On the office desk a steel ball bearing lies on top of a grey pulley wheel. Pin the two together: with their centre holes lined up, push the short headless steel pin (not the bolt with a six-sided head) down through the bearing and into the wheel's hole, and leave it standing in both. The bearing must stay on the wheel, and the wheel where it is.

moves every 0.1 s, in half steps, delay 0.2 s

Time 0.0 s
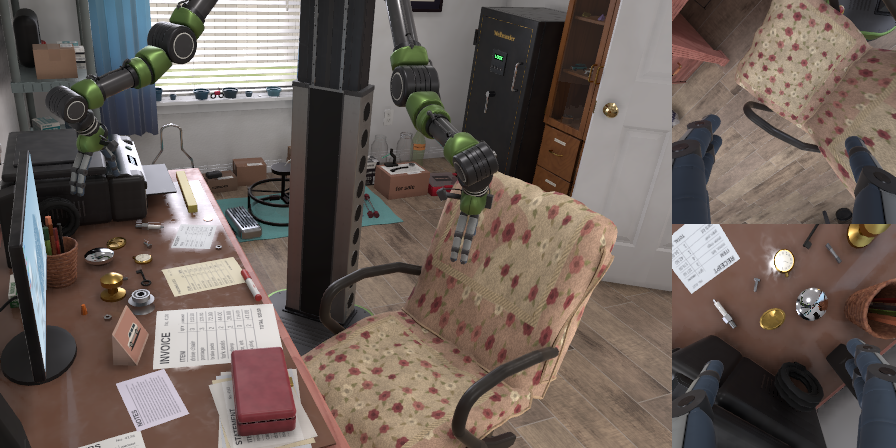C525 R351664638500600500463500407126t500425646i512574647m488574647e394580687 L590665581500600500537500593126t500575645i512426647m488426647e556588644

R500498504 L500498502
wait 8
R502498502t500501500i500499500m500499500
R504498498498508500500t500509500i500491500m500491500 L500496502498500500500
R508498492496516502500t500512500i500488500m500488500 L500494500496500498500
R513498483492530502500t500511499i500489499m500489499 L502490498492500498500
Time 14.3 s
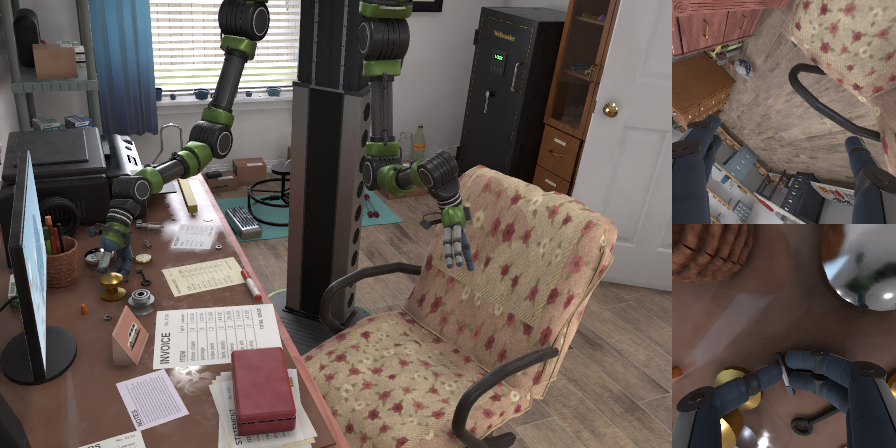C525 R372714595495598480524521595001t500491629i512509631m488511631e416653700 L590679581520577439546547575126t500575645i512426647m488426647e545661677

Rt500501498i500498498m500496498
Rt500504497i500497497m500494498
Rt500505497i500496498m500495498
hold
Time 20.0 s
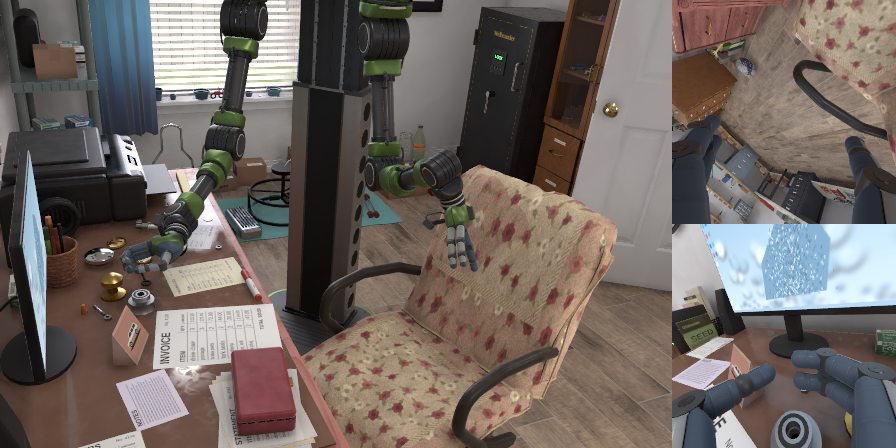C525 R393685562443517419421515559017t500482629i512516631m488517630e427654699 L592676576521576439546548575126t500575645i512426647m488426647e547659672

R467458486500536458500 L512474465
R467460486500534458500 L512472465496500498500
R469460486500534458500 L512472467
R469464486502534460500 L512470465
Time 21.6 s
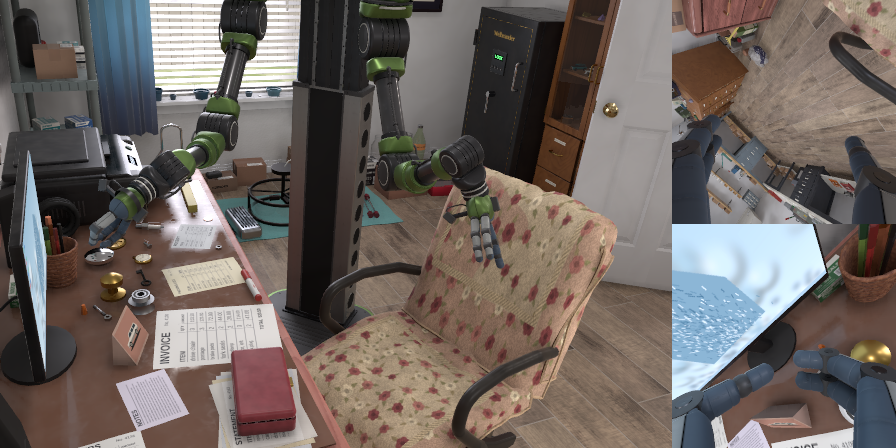C525 R378666556443577470513544589019t500482629i512517631m488518630e425635674 L599658553522572434547551572126t500575645i512426647m488426647e554648650

R490464505504534460500 L510462471
R492460504504534460500 L510464471496500500500
R492456504506534460500 L509462473
R492452504506534460500 L509462473496500498500
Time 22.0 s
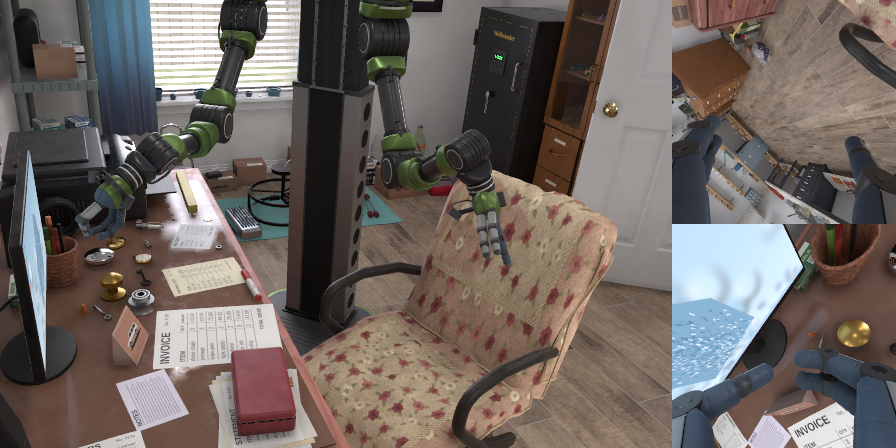C525 R377662556457588481538537585019t500482629i512517631m488518630e422627667 L601653548522571433547552571126t500575645i512426647m488426647e556645645

R492448506506534460500 L509462473
R492442508504534460500 L509460473496500498500
R494440508504532462500 L509462475
R495442510504530464500 L507464480
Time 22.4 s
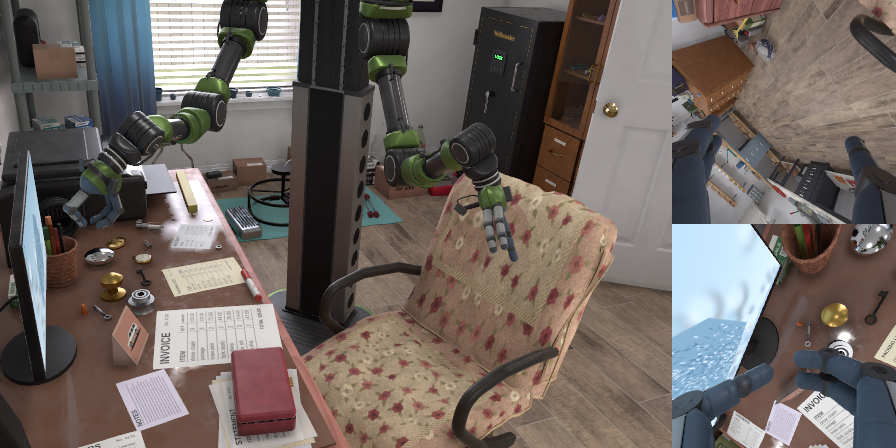C525 R376654557475596490560524577019t500482629i512517631m488518630e418616660 L603647543523570432548553570126t500575645i512426647m488426647e557641641

R497448510504526470500 L505470484
R497458510503520476500 L503476488498500498500
R498470508503514484500 L502482492
R498482508
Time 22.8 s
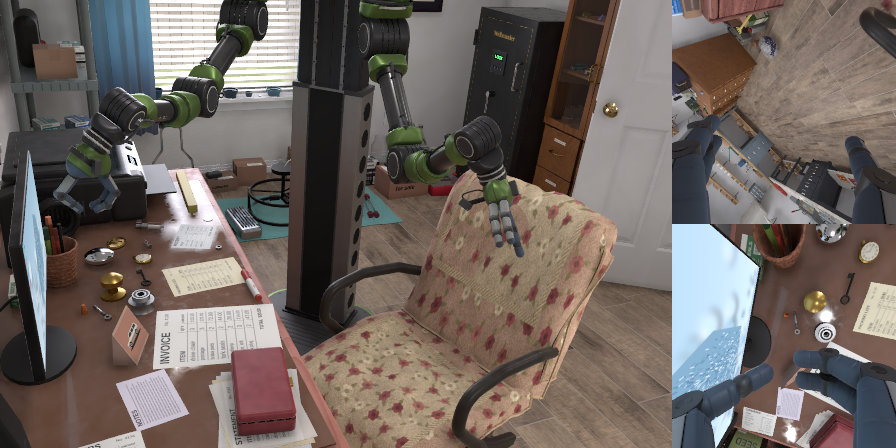C525 R376646558491599494574510567019t500482629i512517631m488518630e414606656 L604643540523569431548553570126t500575645i512426647m488426647e558637637

hold
hold
hold
L500498504
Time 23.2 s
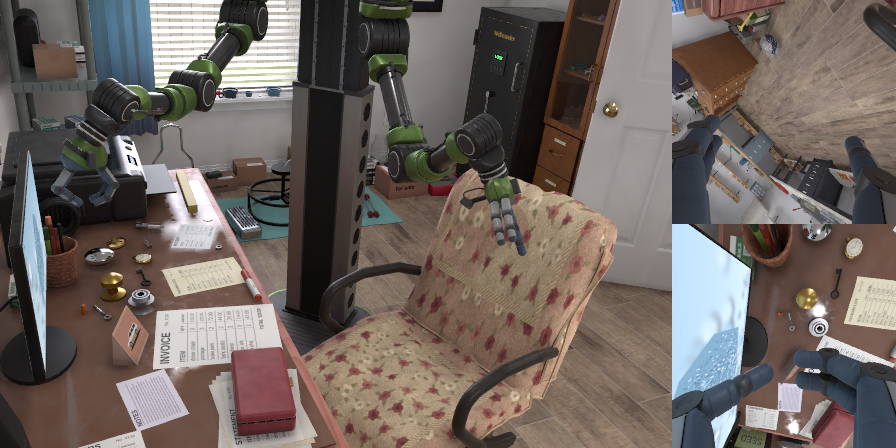C525 R376644558495600496576507564019t500482629i512517631m488518630e413603655 L604642539523568431548554569126t500575645i512426647m488426647e559637637

R500504504 L500502504
R500514504e500506496 L500512504e500512498
R500526504e500520496 L498526504e500526496
R498540504e500538496 L498540504e500542496
R498552504e500548498 L498552502e500552496
R498564504e500554498 L498562502e498558500
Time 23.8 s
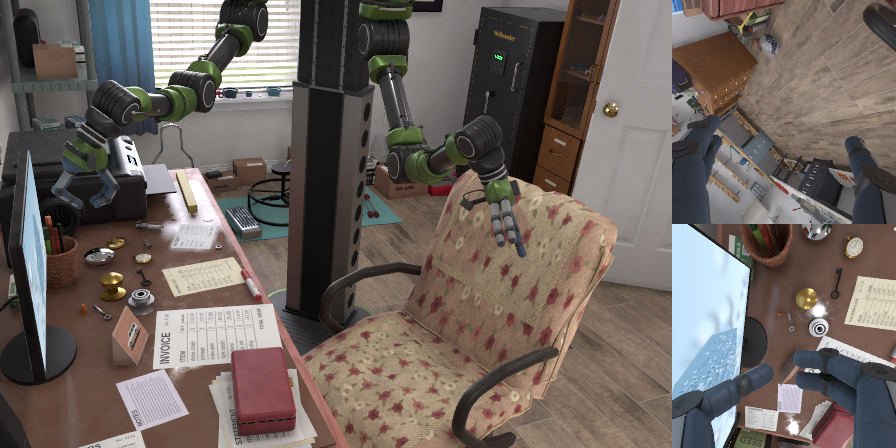C525 R376647558495600496576507564019t500482629i512517631m488518630e413607655 L604644539523568431548554569126t500575645i512426647m488426647e559640637

R498570504e500554498 L498568502e498560500
R500566504e500554498 L498566504e498558500
R500560504e500552498 L498560504e500556498
R500556504e500550498 L500556504e500556498
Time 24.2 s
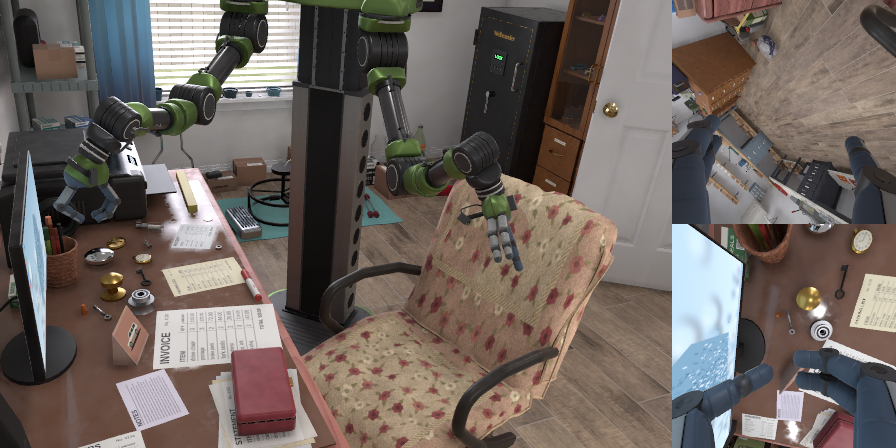C525 R376657558495600496576507564019t500482629i512517631m488518630e413616655 L604654539523568431548554569126t500575645i512426647m488426647e558650637

R500554504e500550496 L500552502e500554496
R498554504e500550496 L500554502e500554496
R498556504e500550498 L498556502e500556496
R498558504e500552498 L498558502e500556498
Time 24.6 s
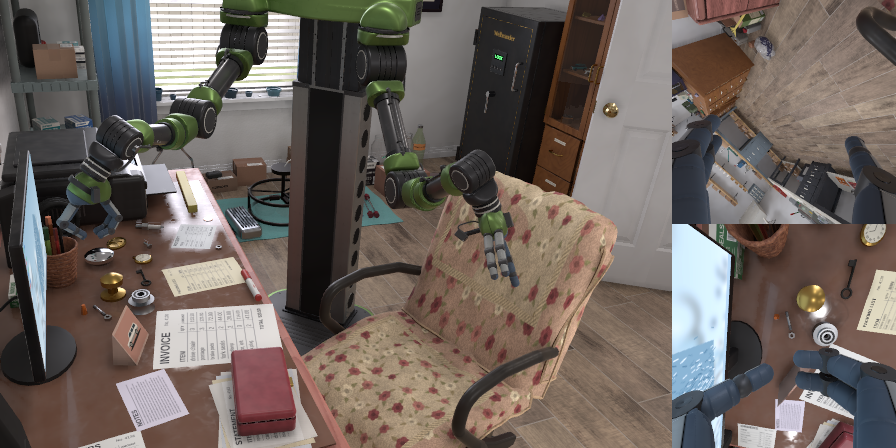C525 R376666558495600496576507564019t500482629i512517631m488518630e413625655 L604664539523568431548554569126t500575645i512426647m488426647e558659637

R498556504e500552498 L498554504e500556498
R500556504e500552498 L498554504e500556496
R500558504e500552498 L498556504e500556498
R500554504e500550498 L500554502e500554496
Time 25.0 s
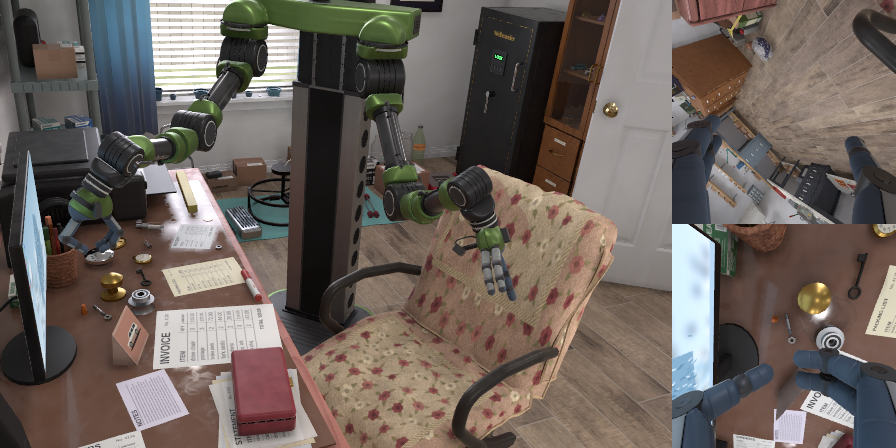C525 R376676558495600496576507564019t500482629i512517631m488518630e413634656 L604673539523568431548554569126t500575645i512426647m488426647e558668638

R500554504e500550498 L500554502e500554496
R498554504e500550498 L500552502e500554496
R498554504e500550498 L498554502e500556498
R498556504e500550498 L498554502e500556498
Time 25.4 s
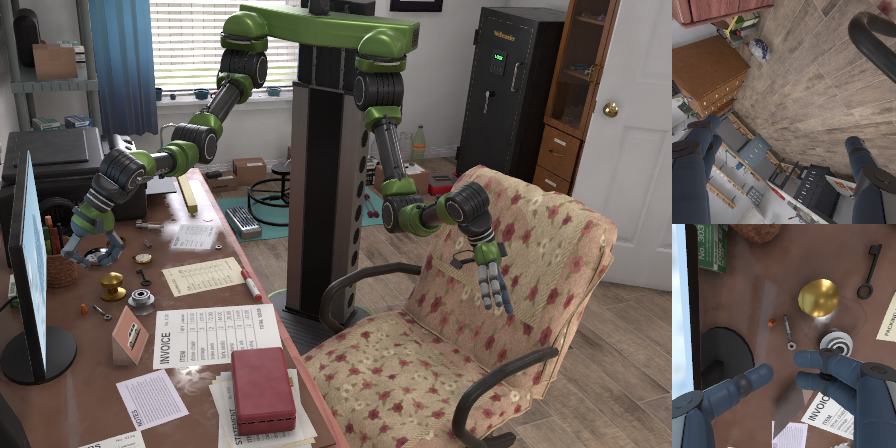C525 R376685558495600496576507564019t500482629i512517631m488518630e413643655 L604682539523568431548554569126t500575645i512426647m488426647e558677637

R498554504e500550498 L498554502e500554496
R500548504e500548496 L498548504e500552496
R500536504e500542496 L498536504e502546494
R500522504e500526496 L500522504e502530494
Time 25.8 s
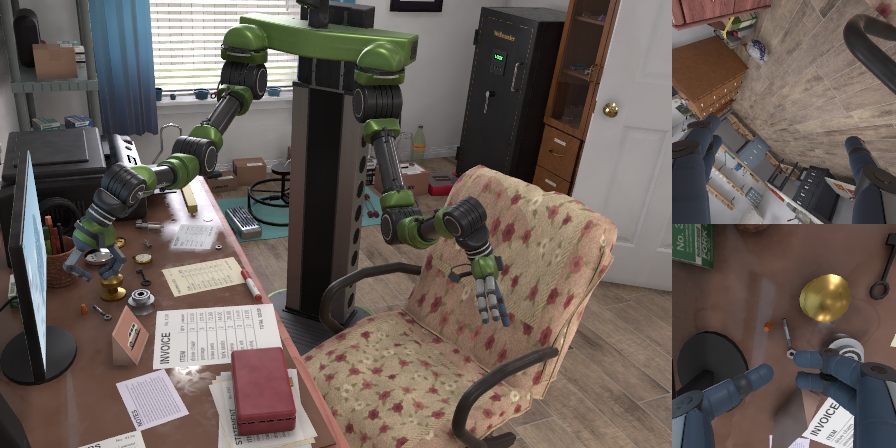C525 R376694558495600496576507564019t500482629i512517631m488518630e413652655 L604691539523568431548554569126t500575645i512426647m488426647e558686637

L500508502
hold
hold
hold
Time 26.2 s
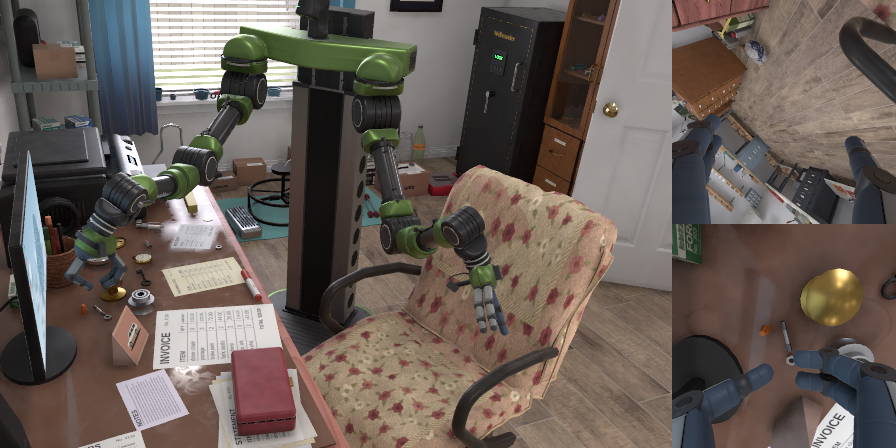C525 R376697558495600496576507564019t500482629i512517631m488518630e413656655 L604695539523568431548554569126t500575645i512426647m488426647e559690637

R500518504
R500534502
R502554504
R502564504
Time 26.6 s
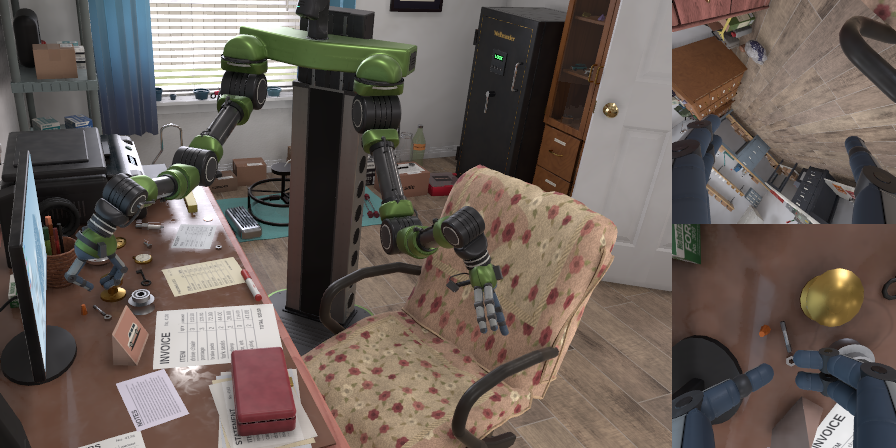C525 R376699558495600496576507564019t500482629i512517631m488518630e413657655 L604695539523568431548554569126t500575645i512426647m488426647e559690637

R502564504
R500554504
R500540502
R500528504
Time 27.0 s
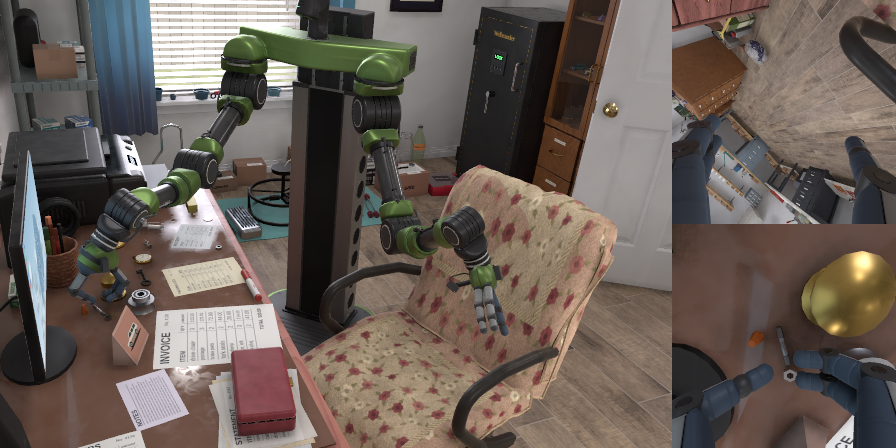C525 R377709558495600496576507564019t500482629i512517631m488518630e414658656 L604695539523568431548554569126t500575645i512426647m488426647e559690637

hold
hold
R498502504
hold
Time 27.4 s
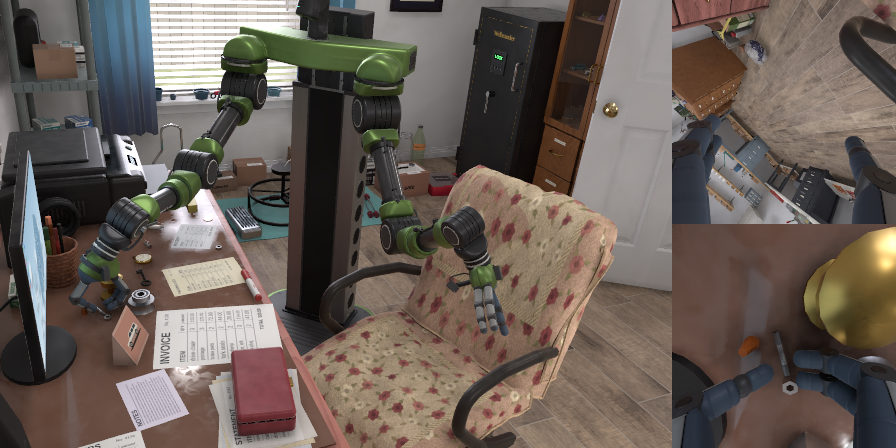C525 R377713558495600496576507564019t500482629i512517631m488518630e414659656 L604695539523568431548554569126t500575645i512426647m488426647e559690637

hold
hold
R500500504
R500504504498500502500
R500508504
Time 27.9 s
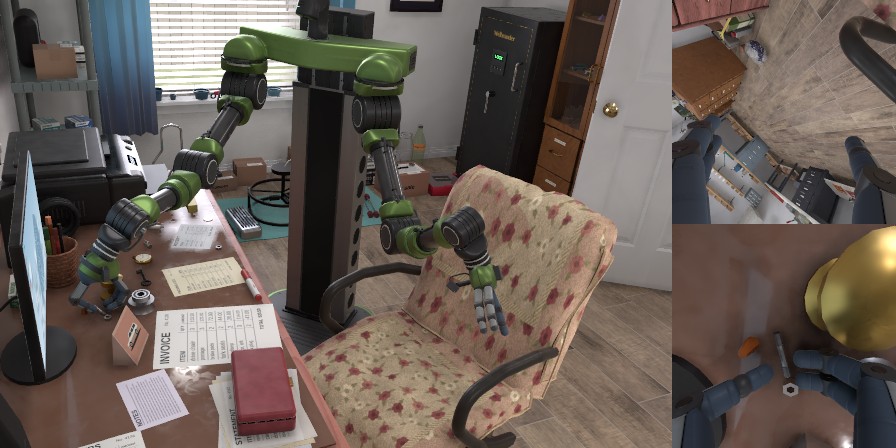C525 R377713558495600496576507564019t500482629i512517631m488518630e414659656 L604695539523568431548554569126t500575645i512426647m488426647e559690637

R500510506
R500510506
R500512506
R500510504
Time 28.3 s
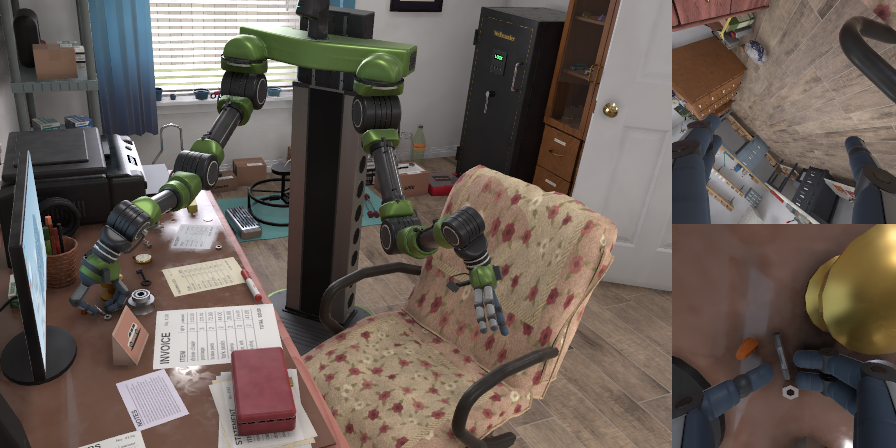C525 R377715558494600495576508564019t500482629i512517631m488518630e414660657 L604695539523568431548554569126t500575645i512426647m488426647e559690637

R500512504
R500498504m500500501
hold
hold
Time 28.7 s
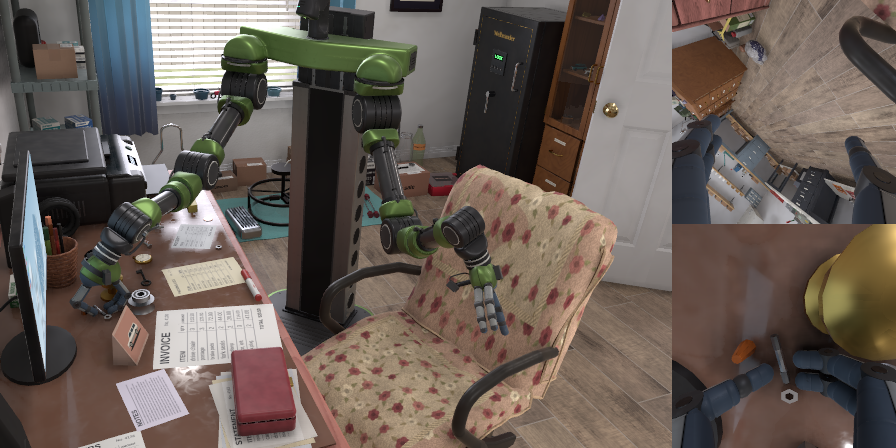C525 R377715558494600495576508564018t500482629i512517630m488517630e414660657 L604695539523568431548554569126t500575645i512426647m488426647e559690637

Ri500501501
hold
hold
R498496504t500505500i500495500m500495500
hold
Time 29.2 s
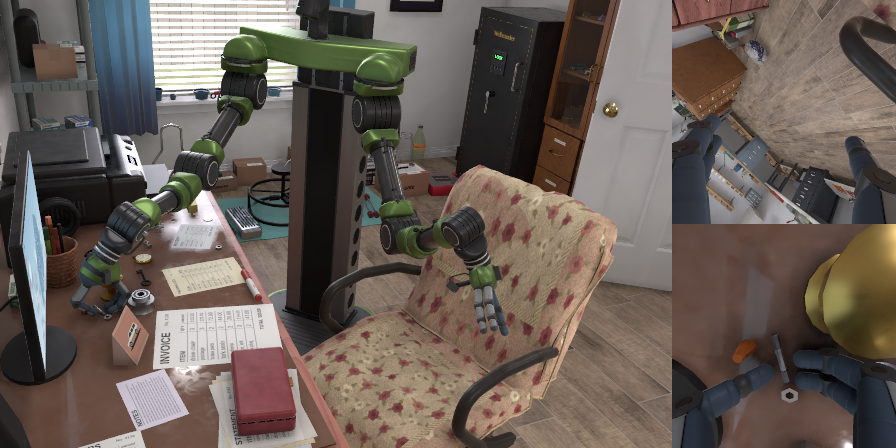C525 R377715558494600495576508564018t500482629i512517631m488517631e414660657 L604695539523568431548554569126t500575645i512426647m488426647e559690637

R498494504t500505500i500495500m500495500
Rt500505500i500495500m500495500
Rt500505500i500495500m500495500
Rt500505500i500495500m500495500
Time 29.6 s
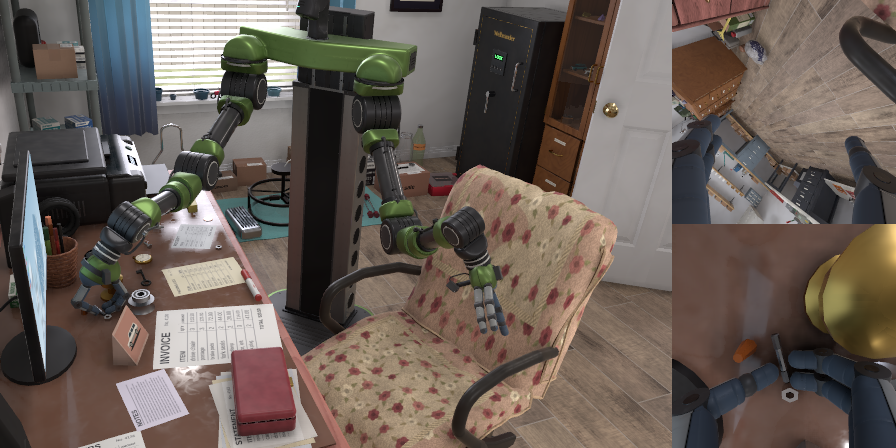C525 R377715558494600495576508564007t500488629i512512631m488512631e414660657 L604695539523568431548554569126t500575645i512426647m488426647e559690637

Rt500501500i500499500m500499500
Rt500502497i500498498m500498498
R498500504t500503497
Rt500504497i500497498m500497498
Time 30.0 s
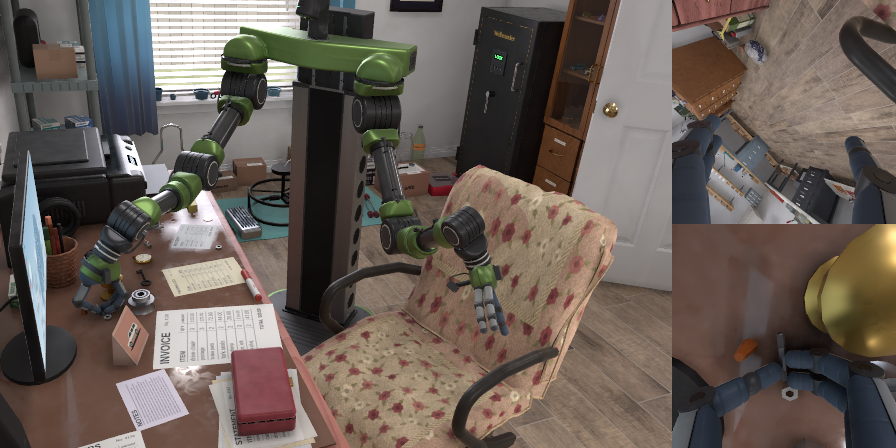C525 R377714558494600495576508564003t500489630i512509631m488510631e414660657 L604695539523568431548554569126t500575645i512426647m488426647e559690637

Rt500503499
Rm500497499
Rt500502500
Rt500503499i500497499m500497499
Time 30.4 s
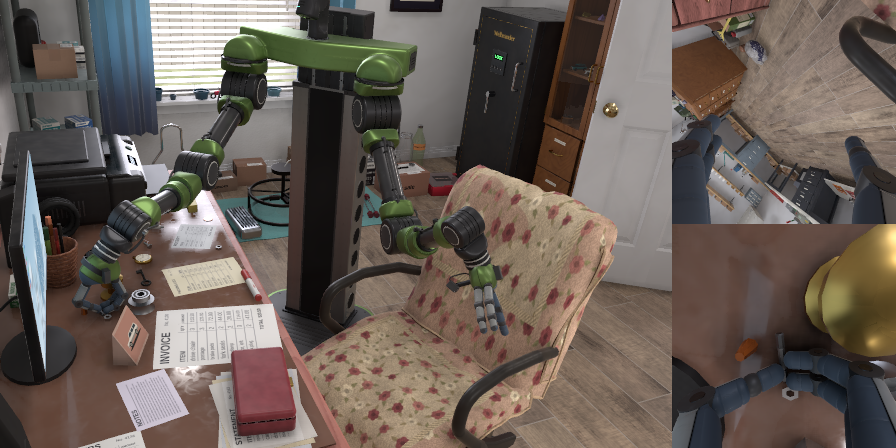C525 R377714558494600495576508564000t500492628i512509630m488509630e414660657 L604695539523568431548554569126t500575645i512426647m488426647e559690637

Rm500496498
Rt500504498i500496498
R500500506
R500496506
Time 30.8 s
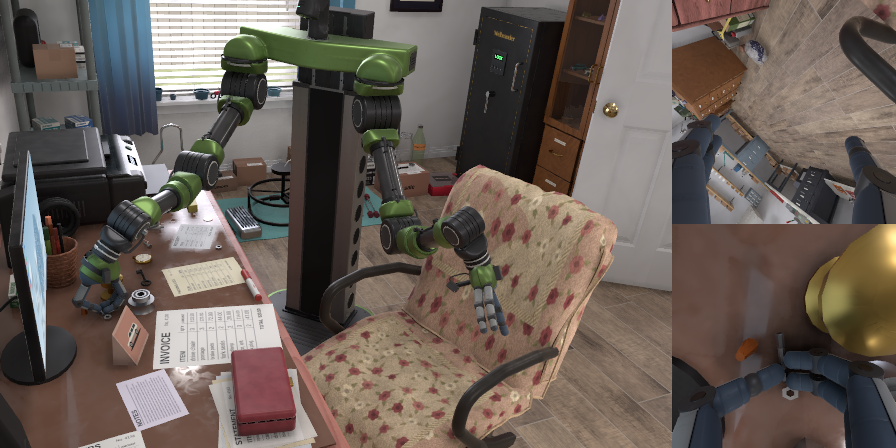C525 R377714558494600495576508564000t500492628i512509630m488509630e414660657 L604695539523568431548554569126t500575645i512426647m488426647e559690637

R498490504
R498484504
R498474504
R500464504
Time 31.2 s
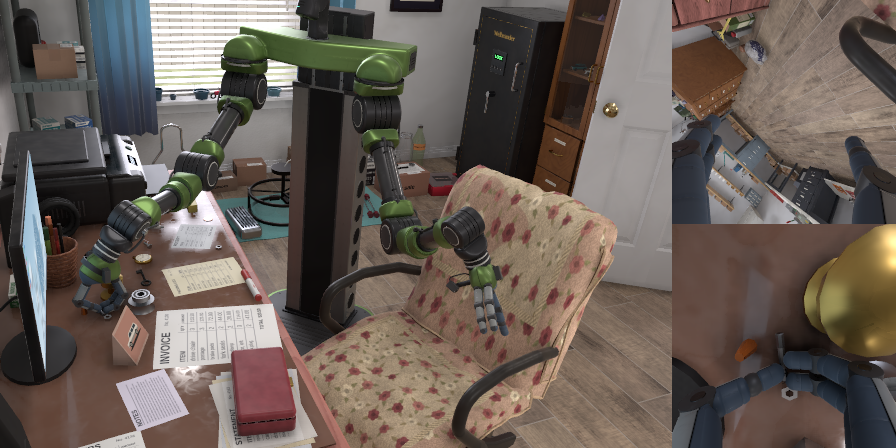C525 R377713558494600495576508564000t500492628i512508630m488508630e414660657 L604695539523568431548554569126t500575645i512426647m488426647e559690637

R500466504
hold
hold
R500494504t500505497m500496498
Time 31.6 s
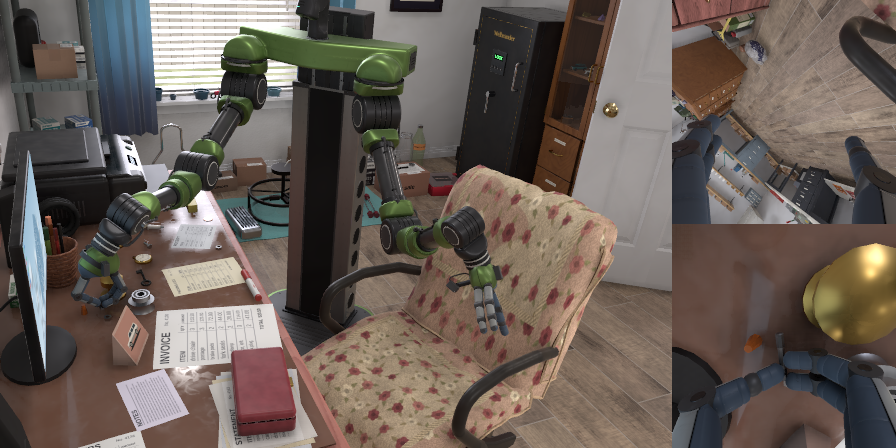C525 R377709558494600495576508564000t500492628i512508630m488508630e414660657 L604695539523568431548554569126t500575645i512426647m488426647e559690637

hold
hold
hold
R498490504e498482496 L498488502e500490498
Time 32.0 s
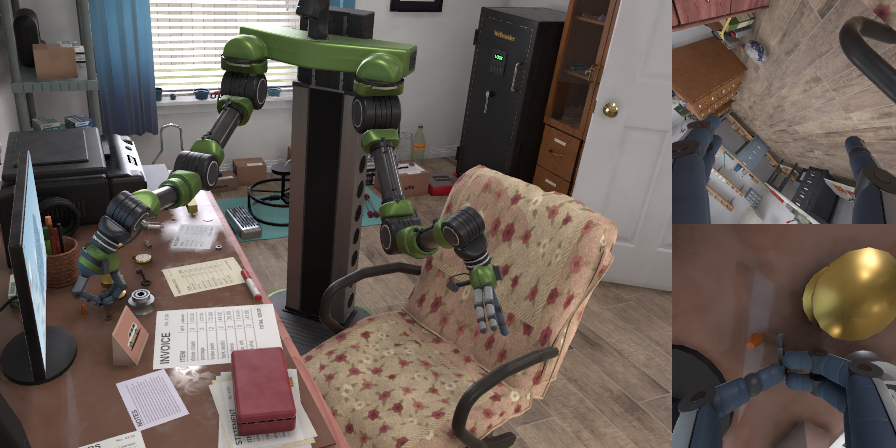C525 R377708558494600495576508564000t500492628i512508630m488508630e414660657 L604695539523568431548554569126t500575645i512426647m488426647e559690637

R498476504e498468496 L498476502e500476498
R498458504e498450496 L498456502e500458498
R500440504e498438496 L500440504e500444496
R500426504e500432496 L500426504e502436494
R500428504e500430496 L500428504e502436494
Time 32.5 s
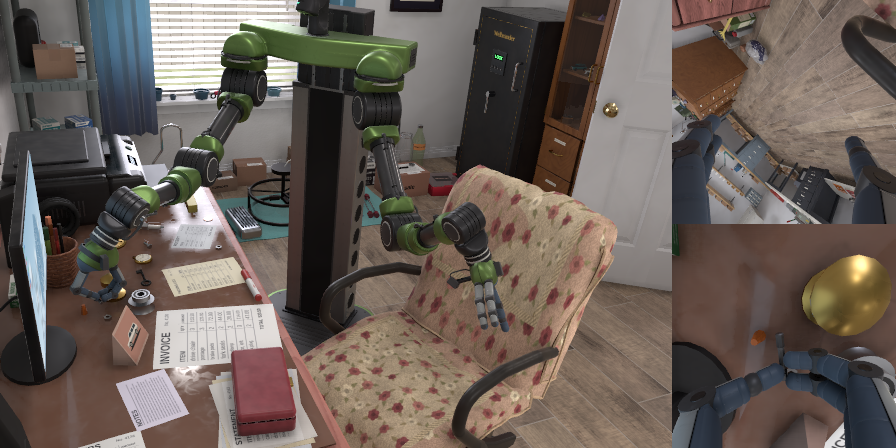C525 R376703558494600495576508564000t500492628i512508630m488508630e414655657 L604690539523568431548554569126t500575645i512426647m488426647e559685637

R500432504e498432496 L500430502e500436494
R500440504e498432496 L498438502e500438498
R500438504e498432496 L498436502e500438498
R498438504e498432496 L498438502e498438498
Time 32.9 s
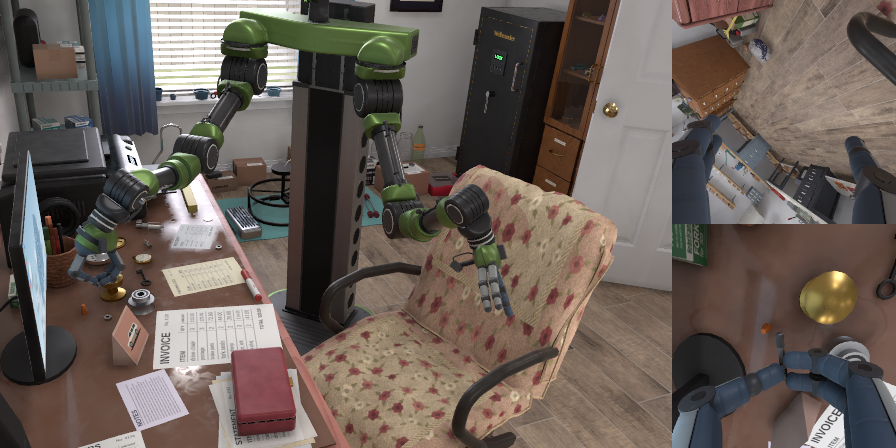C525 R377692558494600495576508564000t500492628i512508630m488508630e414645657 L604679539523568431548554569126t500575645i512426647m488426647e559675636

R498438504e498432496 L498438502e500438498
R498444504e498432496 L500442502e498440500
R500454504e500436498 L500454502e498446502
L500470504
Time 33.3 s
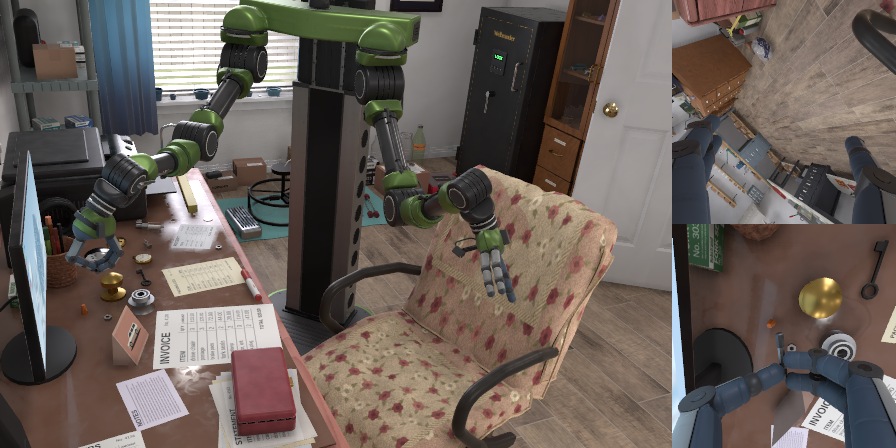C525 R377683558494600495576508564000t500492628i512508630m488508630e414636657 L604670539523568431548554569126t500575645i512426647m488426647e559666636

hold
L498494504
hold
hold
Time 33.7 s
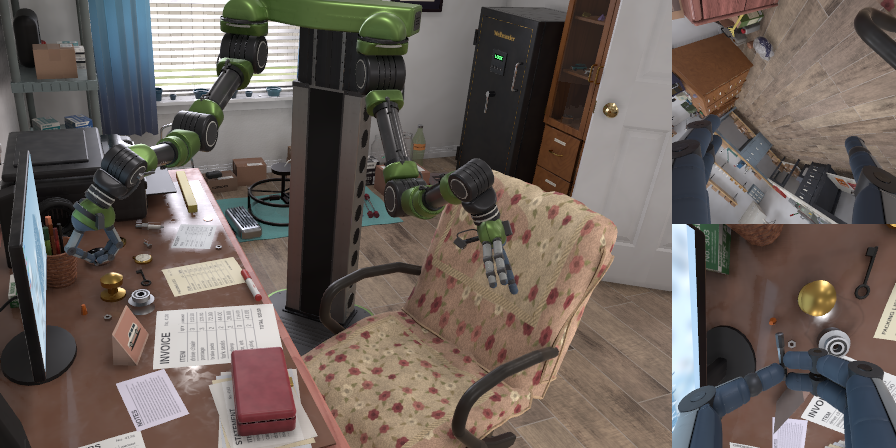C525 R377680558494600495576508564000t500492628i512508630m488508630e414631657 L604666539523568431548554569126t500575645i512426647m488426647e559662637

R507502512502502500500
R517512521504502500500
R534526536506504500500
R547536547508506500500
R562546561510508499500t500506496i500497499
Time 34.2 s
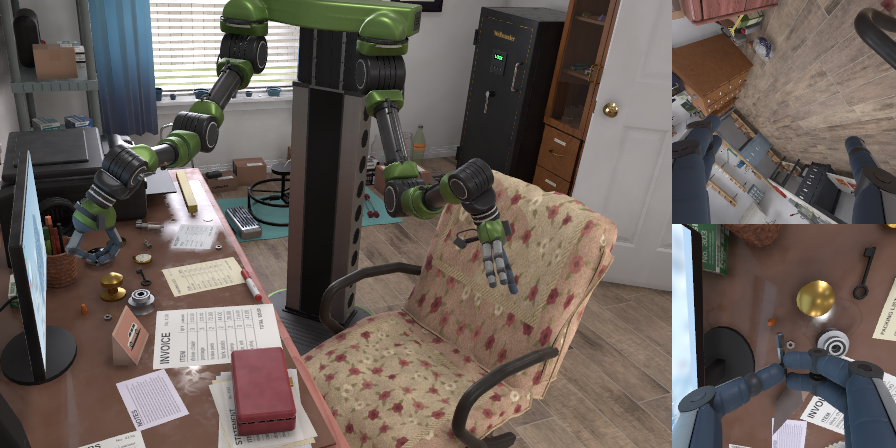C525 R378681560494600496577507564000t500492628i512508630m488508630e415635658 L604666539523568431548554569126t500575645i512426647m488426647e559662637

R570554570510508499500
R574560576506508500500
R575564580504506500500
R573566582500506500500
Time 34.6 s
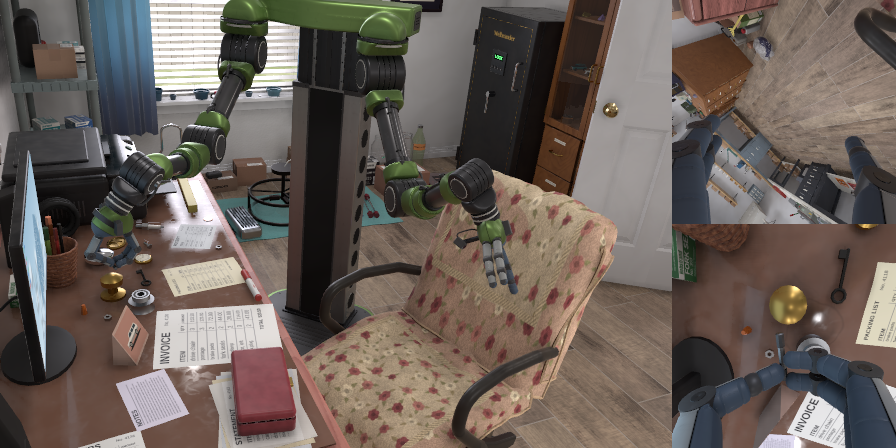C525 R388688568494600501579504561000t500492628i512508630m488508631e421648664 L604666539523568431548554569126t500575645i512426647m488426647e559662637

R571568580498504500500
R562568569494502500500
R553566553494500498500
R542560536492498498500
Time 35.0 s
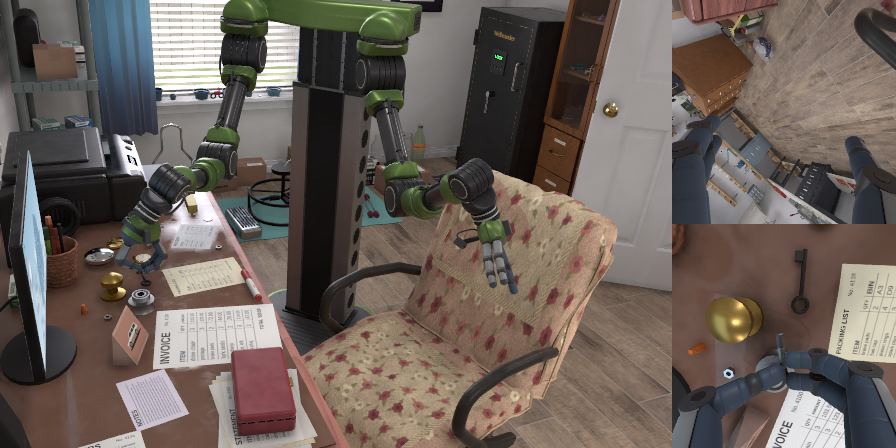C525 R399699580494600501581504559000t500492628i512508631m488508631e428663676 L604666539523568431548554569126t500575645i512426647m488426647e559662637

R533552520492496498500
R521542511494496498500
R510532505
R502524504
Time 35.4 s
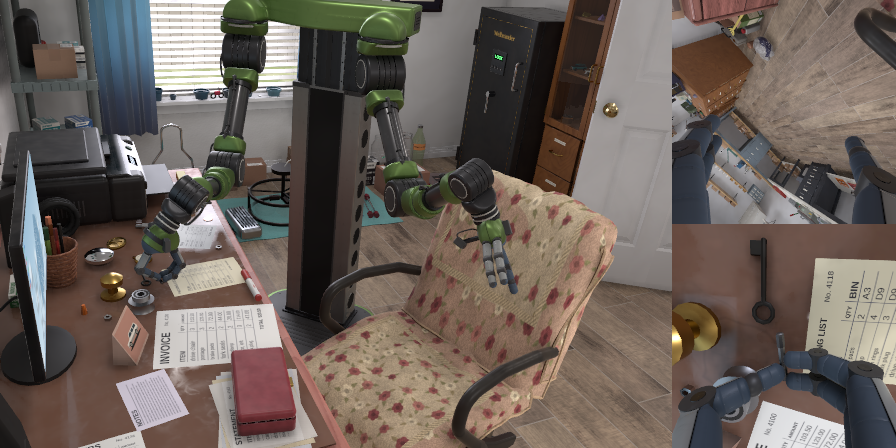C525 R406709586494600497580507559000t500492628i512508631m488508631e430669684 L604666539523568431548554569126t500575645i512426647m488426647e559662637

R500518502
hold
R500506502
hold
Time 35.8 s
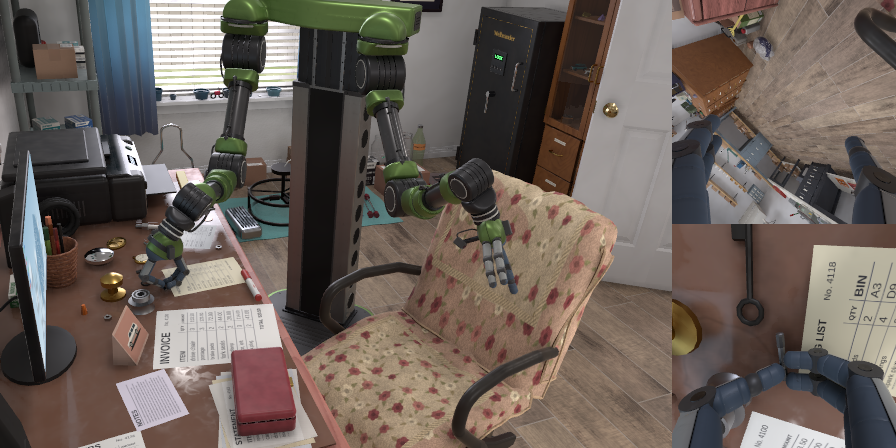C525 R407713586495600496580507560000t500492628i512508631m488508631e430670685 L604666539523568431548554569126t500575645i512426647m488426647e559662637

hold
hold
Rt500504497i500497499m500497499
Rt500501499i500499500m500499500
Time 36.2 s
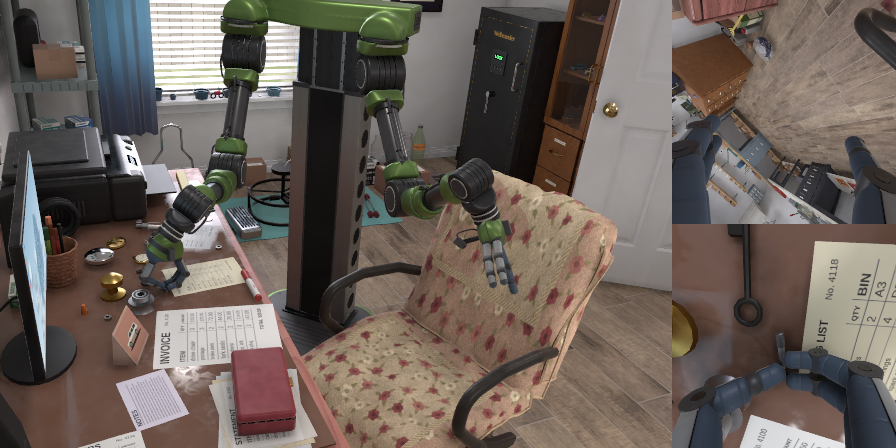C525 R407713586495600496580507560000t500492628i512508631m488508631e430670685 L604666539523568431548554569126t500575645i512426647m488426647e559662637

Rt500499500i500501500m500501500
Rt500497500i500502500m500502500
Rt500496501i500504500m500504500
Rt500493501i500507500m500507500
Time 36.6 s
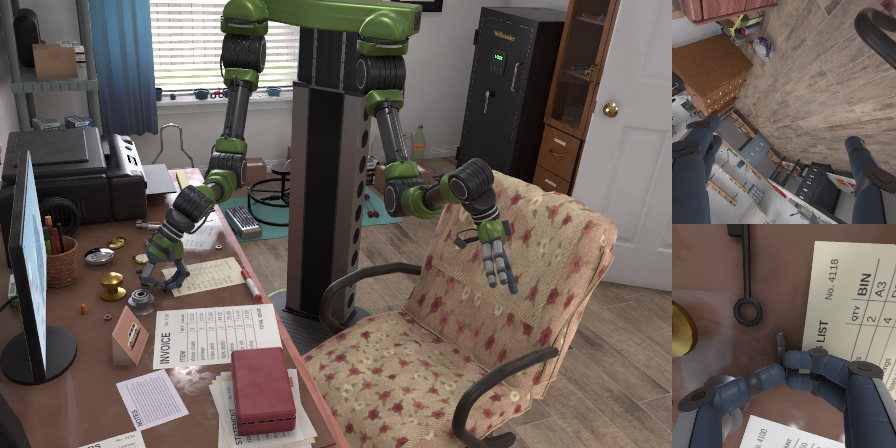C525 R407713586495600496580507560001t500491628i512509631m488509631e430670685 L604666539523568431548554569126t500575645i512426647m488426647e559662637

Rt500494501
Rt500495501
hold
hold
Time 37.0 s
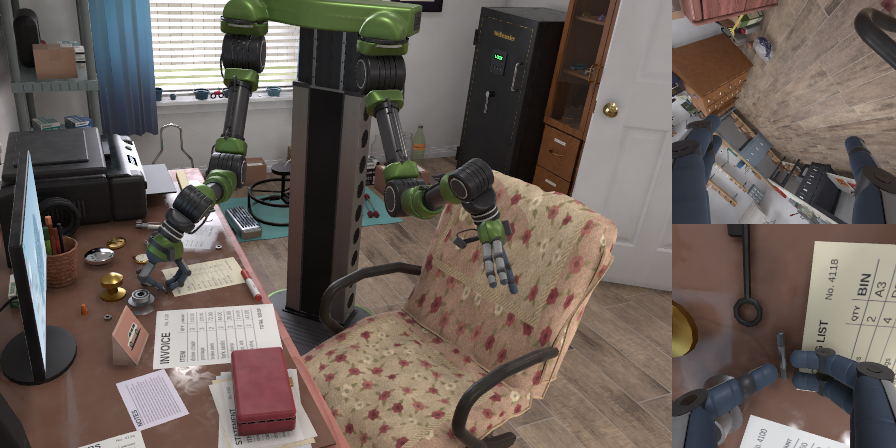C525 R407713586495600496580507560015t500484629i512516631m488516631e430670685 L604666539523568431548554569126t500575645i512426647m488426647e559662637

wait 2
R498498504
R494500506
R491502511
R485502517
R483504521
R485502519
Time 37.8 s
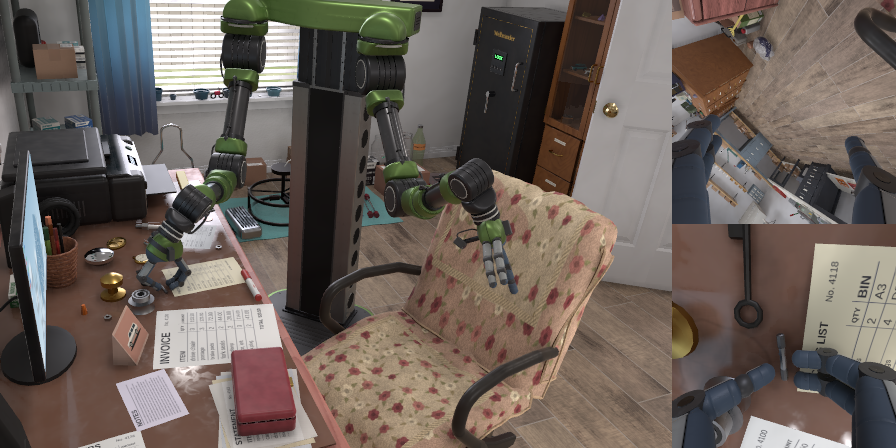C525 R406714587495600496580507560016t500483629i512516631m488516631e430671686 L604666539523568431548554569126t500575645i512426647m488426647e559662637

R487502515
R493500510
hold
hold
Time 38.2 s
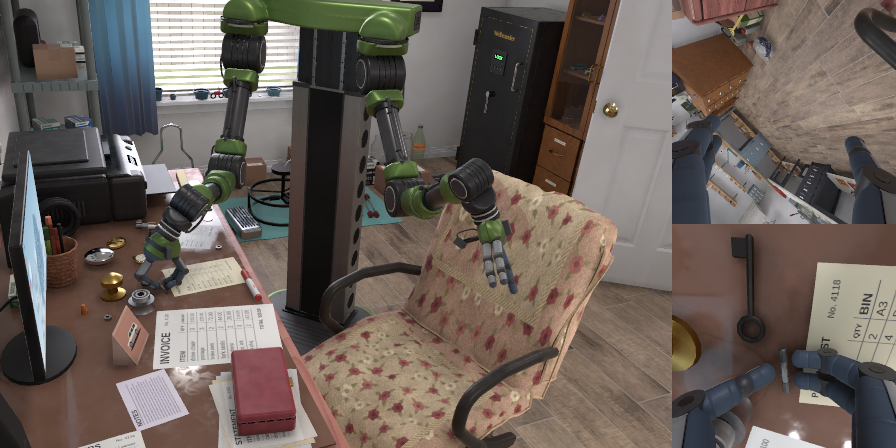C525 R404714589495600496580507560016t500483629i512516631m488516631e429672688 L604666539523568431548554569126t500575645i512426647m488426647e559662637

hold
Rt500504500i500496500m500496500
Rt500505500i500495500m500495500
Rt500505500i500495500m500495500
Rt500505500i500495500m500495500
